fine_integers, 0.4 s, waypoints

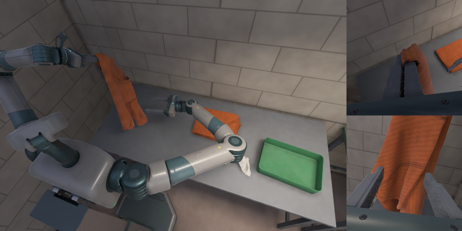R 534 -59 488, -12 99 -10, 99 12 0, 77. L 540 152 787, 75 -27 -60, -34 -94 0, 3. Base. Camera -42 -505 1342, 52 27 -81, 33 -94 -10
53438,-5855,48827,-11905,-13462,-10741,7677,54006,15203,78653,26449,-4636,13167,286,0,0,0

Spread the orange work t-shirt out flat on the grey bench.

53300,-5020,48772,-11255,-13918,-10150,7377,54086,14956,78731,24847,-7456,12408,0,-5,-8,0
